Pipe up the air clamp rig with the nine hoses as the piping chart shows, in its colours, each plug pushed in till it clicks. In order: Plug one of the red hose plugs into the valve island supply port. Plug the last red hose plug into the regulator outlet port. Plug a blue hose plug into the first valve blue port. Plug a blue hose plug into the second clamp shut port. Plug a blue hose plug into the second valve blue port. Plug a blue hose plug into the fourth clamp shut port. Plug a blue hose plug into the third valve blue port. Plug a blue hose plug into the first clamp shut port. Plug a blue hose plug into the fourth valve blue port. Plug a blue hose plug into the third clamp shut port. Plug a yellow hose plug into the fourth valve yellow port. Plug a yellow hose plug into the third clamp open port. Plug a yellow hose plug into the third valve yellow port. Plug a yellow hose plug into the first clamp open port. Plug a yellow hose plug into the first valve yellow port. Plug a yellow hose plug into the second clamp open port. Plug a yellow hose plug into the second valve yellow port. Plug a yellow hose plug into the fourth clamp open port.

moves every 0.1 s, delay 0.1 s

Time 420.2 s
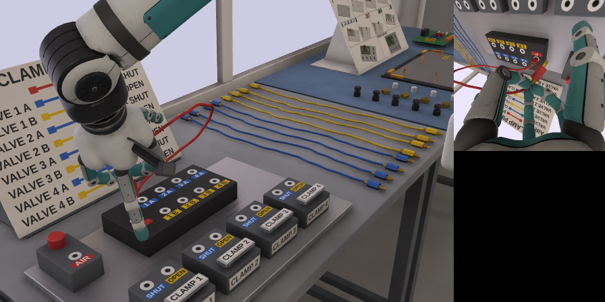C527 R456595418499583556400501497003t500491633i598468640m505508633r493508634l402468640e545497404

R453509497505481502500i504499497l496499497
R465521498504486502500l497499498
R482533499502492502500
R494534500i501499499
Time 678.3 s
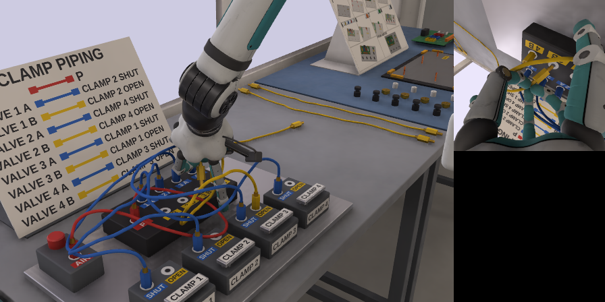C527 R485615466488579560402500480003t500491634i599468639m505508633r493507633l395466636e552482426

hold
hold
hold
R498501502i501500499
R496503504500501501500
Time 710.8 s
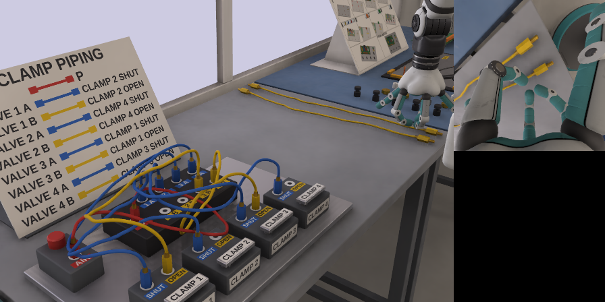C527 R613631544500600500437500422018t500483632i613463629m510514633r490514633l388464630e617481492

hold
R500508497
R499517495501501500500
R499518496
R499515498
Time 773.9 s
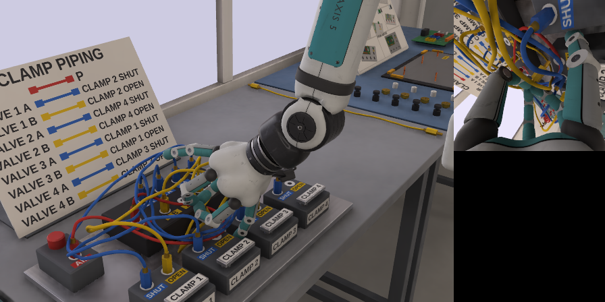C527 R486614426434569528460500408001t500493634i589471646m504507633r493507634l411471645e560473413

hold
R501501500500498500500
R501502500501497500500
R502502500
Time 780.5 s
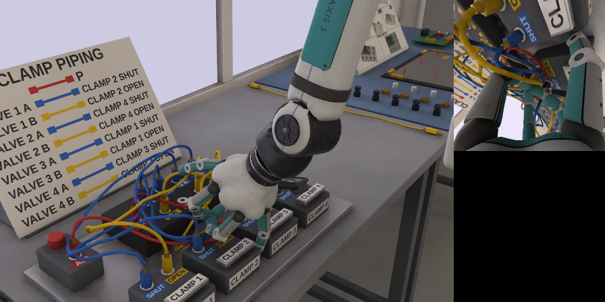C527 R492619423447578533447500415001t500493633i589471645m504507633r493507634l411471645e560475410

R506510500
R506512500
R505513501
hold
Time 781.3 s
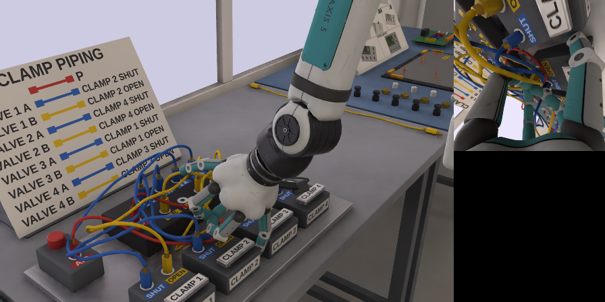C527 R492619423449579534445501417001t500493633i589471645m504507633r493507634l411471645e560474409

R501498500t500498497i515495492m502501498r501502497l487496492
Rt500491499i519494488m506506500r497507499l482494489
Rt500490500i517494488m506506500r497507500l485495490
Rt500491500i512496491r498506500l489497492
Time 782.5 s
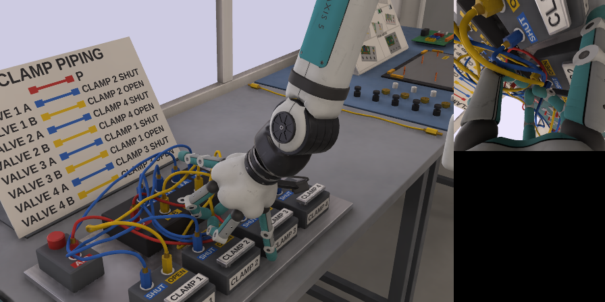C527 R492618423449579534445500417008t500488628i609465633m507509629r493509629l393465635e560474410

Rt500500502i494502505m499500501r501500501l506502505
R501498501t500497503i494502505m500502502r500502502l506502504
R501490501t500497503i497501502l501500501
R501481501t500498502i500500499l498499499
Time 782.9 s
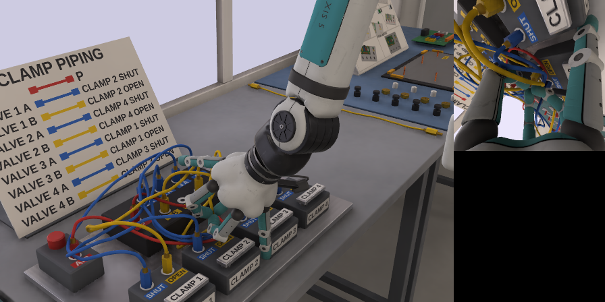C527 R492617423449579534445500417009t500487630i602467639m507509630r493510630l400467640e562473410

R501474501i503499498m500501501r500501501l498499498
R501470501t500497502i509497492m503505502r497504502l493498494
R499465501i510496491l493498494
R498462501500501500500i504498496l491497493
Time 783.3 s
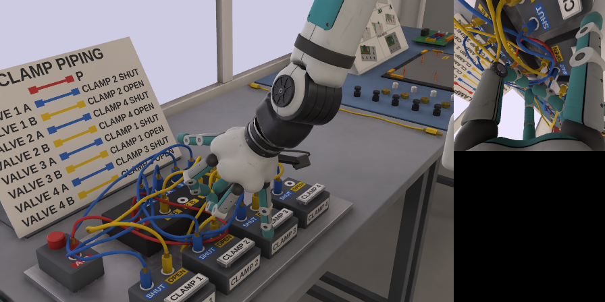C527 R491604424449579534445500417015t500484632i607465634m509512632r491512632l397466638e571464412

R499468501501501500500i504499496
R500478501
R500487501l496499497
R500492501l496499496
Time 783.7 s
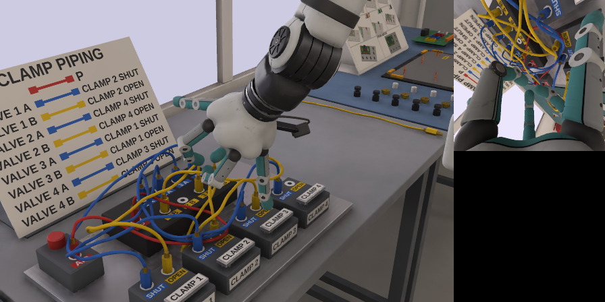C527 R491593424449578535444501417018t500483632i607466634m510514633r490514633l391464633e579459414

R501495501l496499496
Ri504498496l497499497
hold
hold
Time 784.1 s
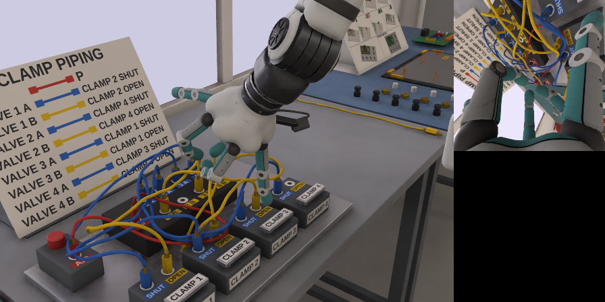C527 R491592424449578535444501417018t500483632i607465634m510514633r490514633l387463629e579459414

R500491502497500496500
R499482503495500493500
R499478503494500492500
R499479503494500492500
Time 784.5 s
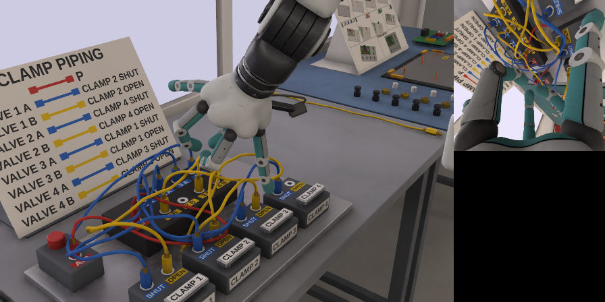C527 R490587425456585531444501417018t500483632i607465634m510514633r490514633l387463629e584456417

R499480502494499492500
R500480503494499491500
R500480503494500491500
R504480507493500491500
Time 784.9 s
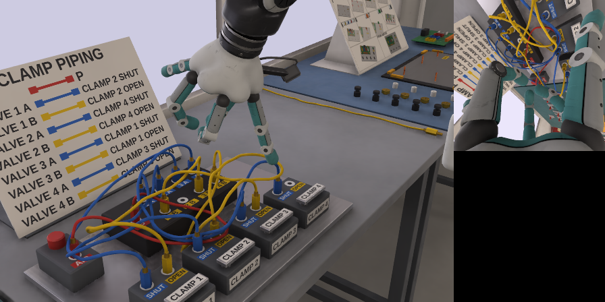C527 R490578426467592522444500417018t500483632i607465634m510514633r490514633l387463629e588454420

R515477519492500489500
R528479530492500488500
R537490536494501492500
R540500537497501496500
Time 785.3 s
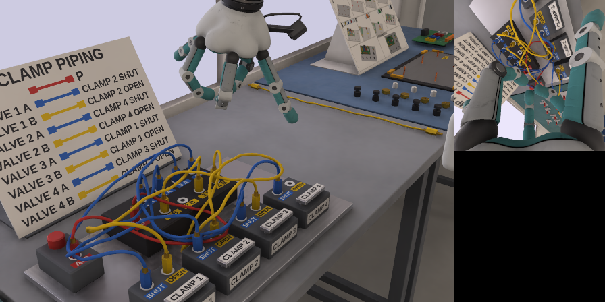C527 R500571437481597512444499417018t500483632i607465634m510514633r490514633l387463629e596451425

R541504537
R541505537500501498500
R541505537500501497500
R540505538499501498500
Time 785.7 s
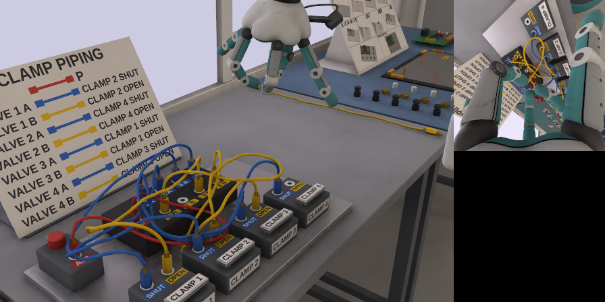C527 R518573454484598511443500418018t500483632i607465634m510514633r490514633l387463629e606449427

R540505538499501498500
R541506537
R541507537500500498500
R540509537499501497500
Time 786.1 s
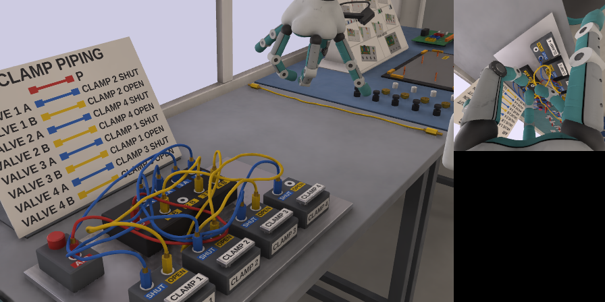C527 R535576471486599509443499418018t500483632i607465634m510514633r490514633l387463629e612448428

R539511537
R539512537500501498500
R540512537500501498500
R540513537499501498500
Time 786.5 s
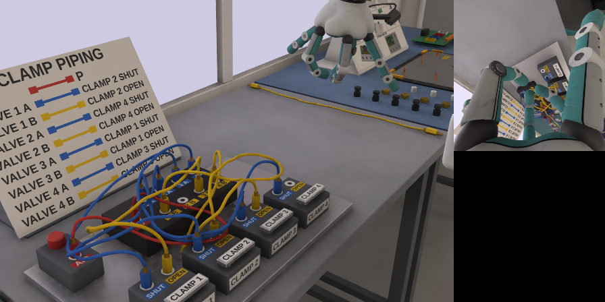C527 R552581487489599507442499419018t500483632i607465634m510514633r490514633l387463629e612448432

R539513537499501497500
R539513537
R539514537500500498500
R539513537500501497500
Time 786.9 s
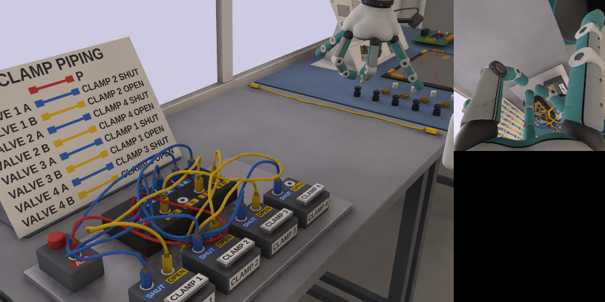C527 R569587503491599505441499419018t500483632i607465634m510514633r490514633l387463629e611450441

R539513537500501497500
R539513537499501498500
R539513536499501498500
R539514536500501497500
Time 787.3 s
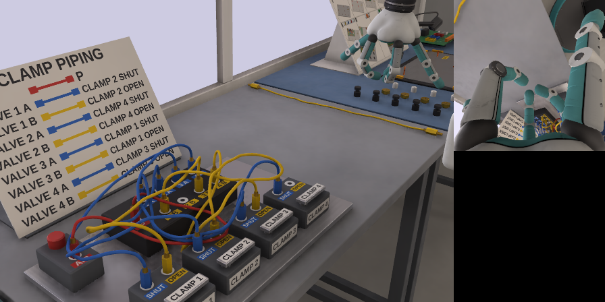C527 R586593520494600503440499420018t500483632i607465634m510514633r490514633l387463629e612454454

R539514537500500497500
R539513537499500498500
R539513537499501498500
R538513536500501498500
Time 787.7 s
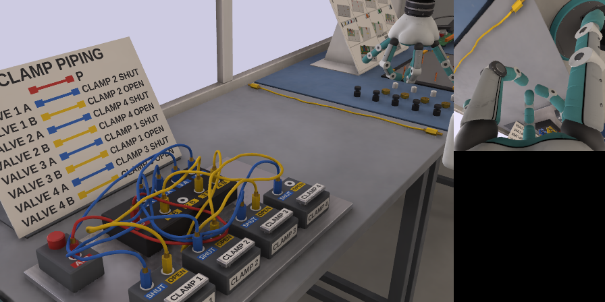C527 R603599536496600501439499421018t500483632i607465634m510514633r490514633l387463629e615460469

R538514536500501498500
R537518534499501497500
R532528529
R524537523
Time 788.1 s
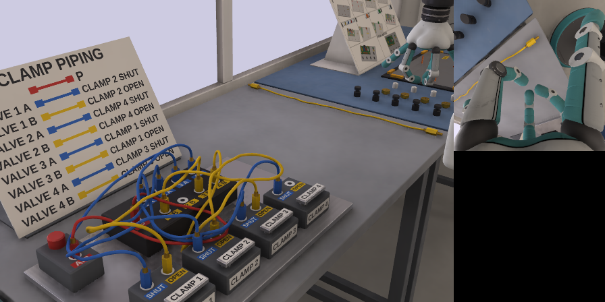C527 R619609551499600499438499421018t500483632i607465634m510514633r490514633l387463629e621471483

R514544513501501499500
R505544504
R500534500
R499522498
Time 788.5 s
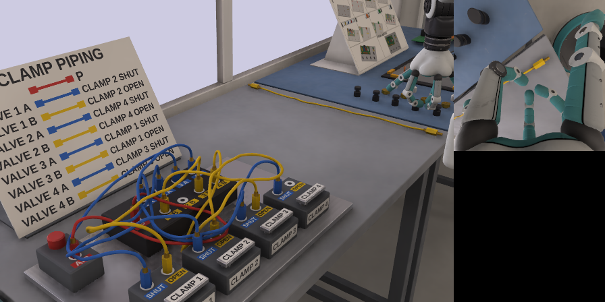C527 R623627555500600499438499422018t500483632i607465634m510514633r490514633l387463629e622483494

R500513498
R500507499
R500502499
hold
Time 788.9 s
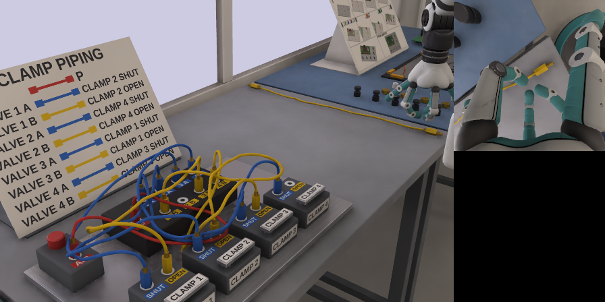C527 R622631555500600500438500422018t500483632i607465634m510514633r490514633l387463629e622485496

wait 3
R500499498
R499499497
hold
hold
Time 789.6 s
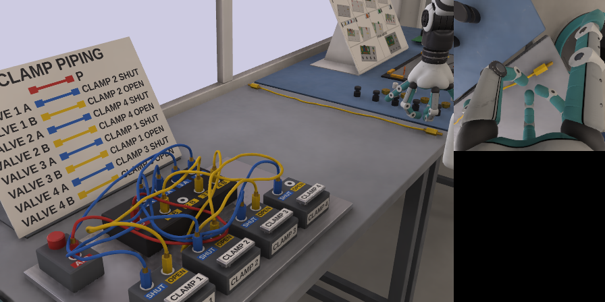C527 R622631555500600500438500422018t500483632i607465634m510514633r490514633l387463629e622485495

R500504498
R499510497
R498513496500501500500
R499513496
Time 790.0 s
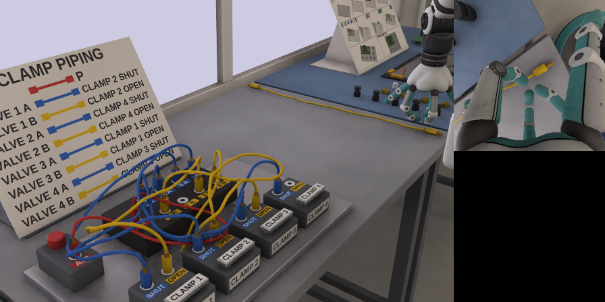C527 R622634554500600500437500422018t500483632i607465634m510514633r490514633l387463629e622487497

R499512497
R500510498
R499507498
R499504498
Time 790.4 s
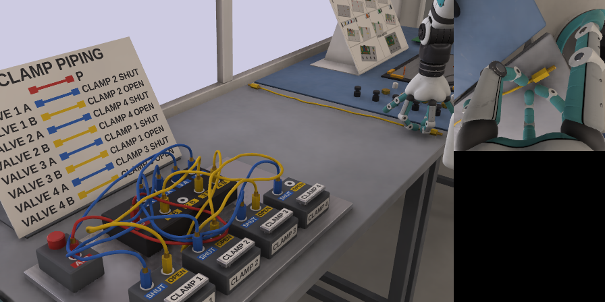C527 R621640553500600500437500422018t500483632i607465634m510514633r490514633l387463629e622491499

R500503498
R500502498
hold
Rt500501500i506498495m499499500r501499500
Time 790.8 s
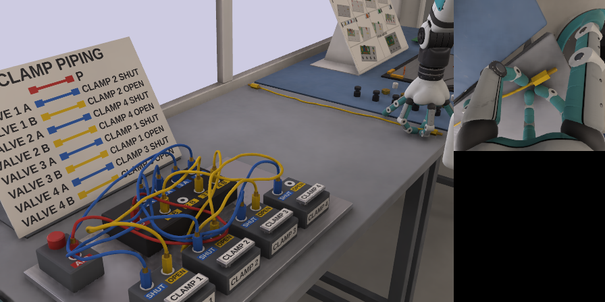C527 R621641553500600500437500422018t500483632i607465634m510514632r490514632l387463629e622491500

Rt500505500m497496500r503496500
hold
Rt500505500m497496500r503496500
Rt500505500m497496500r503496500
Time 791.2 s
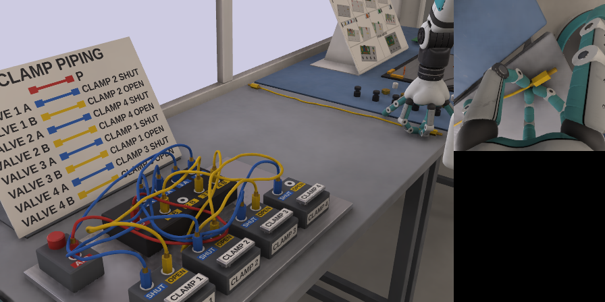C527 R621641553500600500437500422009t500488632i611464631m508510632r492510632l387463629e622491500

Rt500505500
Rt500503500m497496500r503496500
Rt500499500m500500499r504496500
Rm500500499r504495500
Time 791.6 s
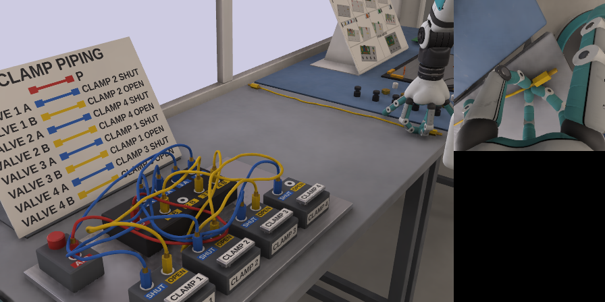C527 R621641553500600500437500422005t500490634i611464631m506509633r493508634l387463629e622491499

Rt500504498i501500499m498497498r502498498l501500501
Rt500509494i499501501m495494495r504496494l505502504
Rt500513491i496502504m493491493r506494492l506502505
Rt500512490i494502505m493491492r507492491l506502505
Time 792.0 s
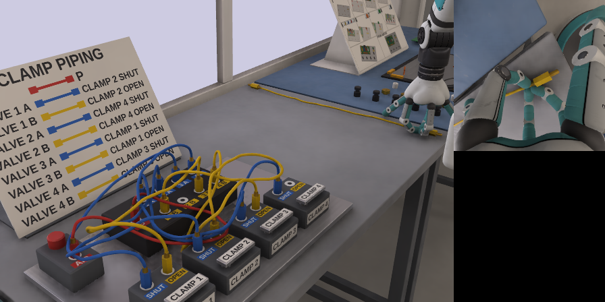C527 R621641553500600500437500422002t500491633i609465633m505508632r494507633l391465632e622491500

R500497499t500511491i493502505l506502505
R501493499i494502505l506502505
R501490499t500509493i494502504m495493494r506493494l506502505
R500489498t500506495i494502504m497495496r504496496l506502504
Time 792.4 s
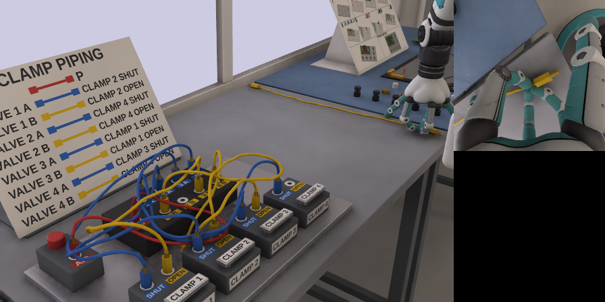C527 R621639553500600500437500422002t500492633i602467639m505508632r494507633l397467637e622490499

R500488498t500505496m497496497l506502504
R500488499i495501503r503496496l507502504
R500491499i496501502l507502504
R500493499l506502503
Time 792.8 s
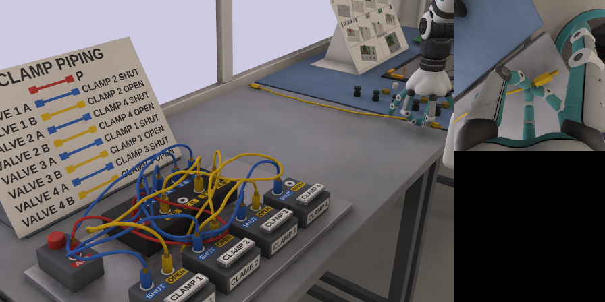C527 R621634553500600500437500422003t500491633i596469642m505508632r494507633l405469642e622487497

Ri497501501l505502503
Ri497501501l504501502
Ri496501502
hold
R500497499
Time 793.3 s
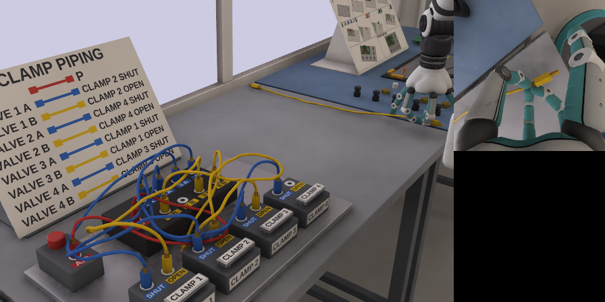C527 R621634553500600500437500422003t500491633i591470644m505508632r494507633l410471645e622486496

R498489496500504500500
R494478492500508500500i499501500
R489466486500512500500
R484459481500516500500
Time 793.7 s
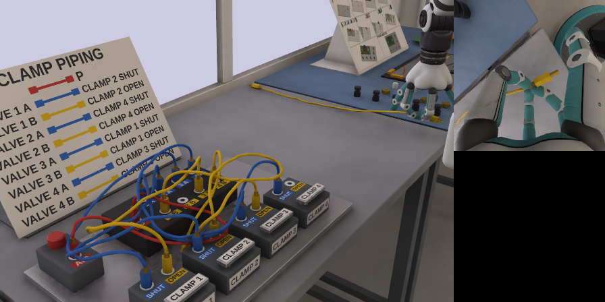C527 R619627551500600500431500428003t500491633i589471645m505508632r494507633l410471645e620479491

R479459475500518500500r504496496
R475464470500518500500t500507495m497495496
R472469467501518501500t500508494m496494495r505494495
R470472466501518501500t500509493m495493494r506493494
